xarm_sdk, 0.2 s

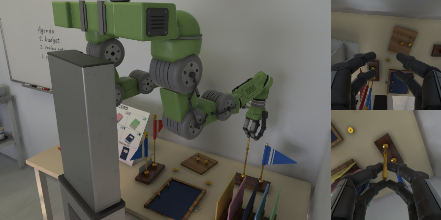R 602 -178 267, 0 -1 -100, 99 -15 0, 2, tips 18 -9 146, 18 8 146, -18 7 146, -18 -5 146. L 547 194 334, 0 0 -100, 35 -94 0, 34, tips 18 25 147, 18 -25 146, -18 -25 146, -18 25 146. Base. Camera -428 -737 815, 62 70 -36, 75 -66 2
right.set_servo_cartesian([602.1, -178.3, 266.7, 180.0, 0.3, 81.3])
right.set_gripper_position(11)
right.move_thumb(17.9, -9.4, 146.2)
right.move_index(18.4, 8.3, 146.2)
right.move_middle(-18.4, 7.0, 145.7)
right.move_ring(-18.4, -4.8, 146.2)
left.set_servo_cartesian([547.3, 194.2, 333.6, 180.0, 0.0, 20.7])
left.set_gripper_position(232)
left.move_thumb(18.4, 25.3, 146.7)
left.move_index(18.4, -25.1, 146.5)
left.move_middle(-18.4, -25.1, 146.5)
left.move_ring(-18.4, 24.8, 146.5)
base.move(0.0, 0.0, 0.0)

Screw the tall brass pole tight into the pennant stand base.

right.set_servo_cartesian([596.0, -175.1, 266.9, 179.8, -0.2, 61.8])
right.set_gripper_position(0)
right.move_thumb(18.9, -1.6, 143.2)
right.move_index(18.4, -2.4, 141.1)
right.move_middle(-18.4, -3.0, 141.7)
right.move_ring(-18.4, 6.0, 141.1)
left.set_servo_cartesian([547.2, 194.5, 333.6, 179.9, 0.0, 20.7])
left.set_gripper_position(233)
left.move_index(18.4, -25.4, 147.0)
left.move_middle(-18.4, -25.4, 147.0)
left.move_ring(-18.4, 25.4, 147.0)
base.move(0.1, 0.0, 0.0)
